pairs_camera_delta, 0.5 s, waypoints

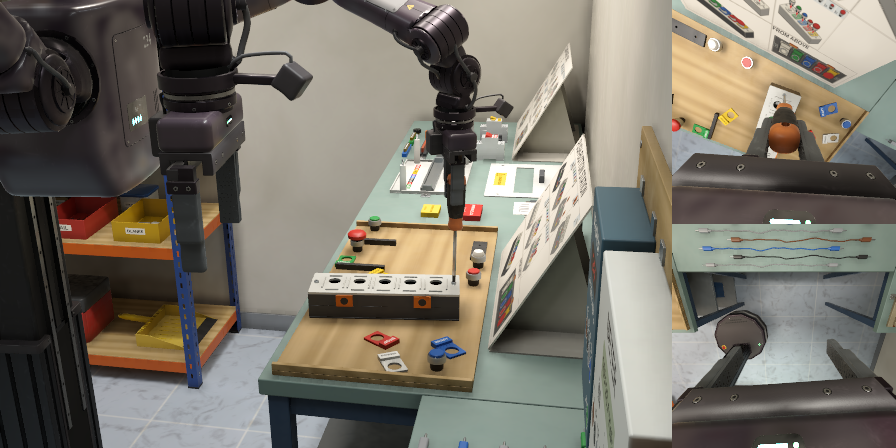R -114 8 796, 4 93 36, -14 36 -92, 110. L 202 -51 1468, 4 93 36, 14 35 -93, 31. Base. Camera 711, -4 -93 -35

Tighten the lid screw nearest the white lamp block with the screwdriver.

R: position x=+0 y=-1 z=+0 rotation rx=-0.1 ry=+0.0 rz=+0.0 | L: position x=+1 y=+3 z=+4 rotation rx=+2.7 ry=+62.5 rz=+24.0 grip=-9 | base forward=+0 left=+1 turn_left=+0.0
